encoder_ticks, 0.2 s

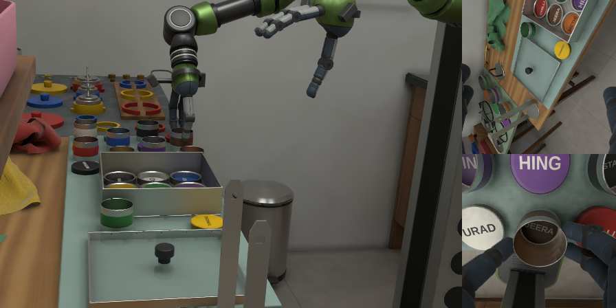R joints -19 25 47 42 -73 81, 544 13 58, 0 0 -100, 25 -97 0, 44, tips 0 -31 145, 12 30 146, -12 31 146. L joints 26 -23 138 0 -111 -1, 369 361 286, 63 30 -72, -65 -31 -69, 126, tips 0 75 145, 12 -74 147, -12 -74 147. Torso joints 826. Base. Camera 553 1446 457, -8 -95 -30, -100 7 7
1832,2334,2578,2527,1217,2970,44,0,-31,145,12,30,146,-12,31,146,2345,1787,3614,2048,789,2040,126,0,75,145,12,-74,147,-12,-74,147,826,0,0,2048

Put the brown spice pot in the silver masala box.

1828,2328,2594,2523,1203,2973,29,0,-20,143,12,21,145,-12,22,145,2345,1787,3614,2048,789,2040,126,0,75,145,12,-74,147,-12,-74,147,826,0,0,2048
